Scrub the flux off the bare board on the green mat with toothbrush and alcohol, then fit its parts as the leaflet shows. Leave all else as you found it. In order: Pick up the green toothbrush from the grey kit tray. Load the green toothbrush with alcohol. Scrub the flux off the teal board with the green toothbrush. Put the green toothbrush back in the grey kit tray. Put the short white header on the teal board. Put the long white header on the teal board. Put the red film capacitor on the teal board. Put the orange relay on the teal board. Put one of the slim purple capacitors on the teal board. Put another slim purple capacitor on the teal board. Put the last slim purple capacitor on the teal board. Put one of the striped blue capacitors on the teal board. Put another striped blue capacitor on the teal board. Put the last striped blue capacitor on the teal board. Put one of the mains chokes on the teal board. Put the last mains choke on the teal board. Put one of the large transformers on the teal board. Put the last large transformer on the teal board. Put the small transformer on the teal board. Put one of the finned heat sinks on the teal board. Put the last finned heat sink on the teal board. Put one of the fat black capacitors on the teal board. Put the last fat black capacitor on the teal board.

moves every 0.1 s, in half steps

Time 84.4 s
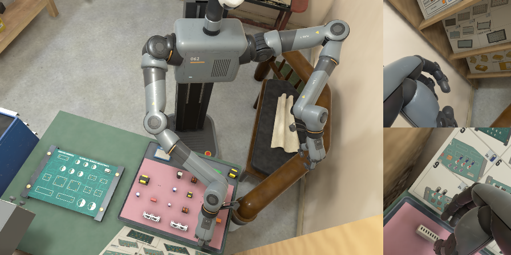C560 R540774285500600500471500404030t517523624i526570625m506570625r487540567e489718379 L644743355500600499465501594011t517472607i526435609m506456575r487460566e662665460

R513544496t500505500i499494500m500495500
R506534498t500504500i499494500m500495500
R500522500t500504500i499494500m500495500
R498510501t500504500i499494500m500494500
Rt500504500i499494500m500494500
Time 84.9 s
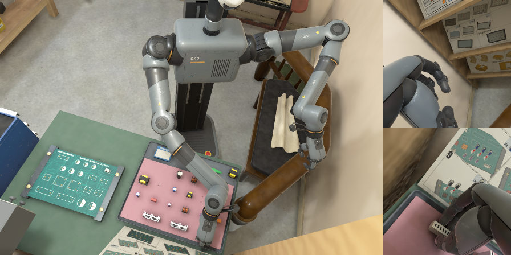C560 R542782285500600501471500404014t517531624i525560625m506561625r487540567e495719381 L644743355500600499465501594011t517472607i526435609m506456575r487460566e662665460

Rt500504500i499494500m500494500
R500500500t500499500m500494500
Rt500504499i500497499m500498499
Rt501511497i500495498m500497498r500500498
Rt502517495i499493497m500495497r500500497
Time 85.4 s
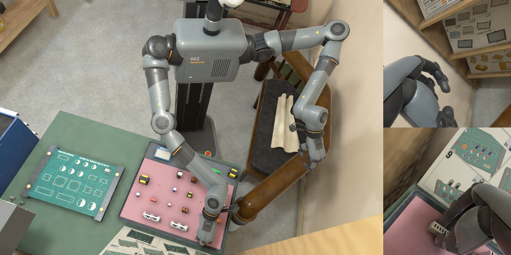C560 R541782285500600500471500404008t517532624i524556625m506557625r487540566e494719381 L644743355500600499465501594011t517472607i526435609m506456575r487460566e662665460

Rt502517495i499492497m500494497r500500497
Rt502517494i499491496m500492496r500500497
Rt502516495r500500497
R500492500r500500497
R500482500i499490497r500500497
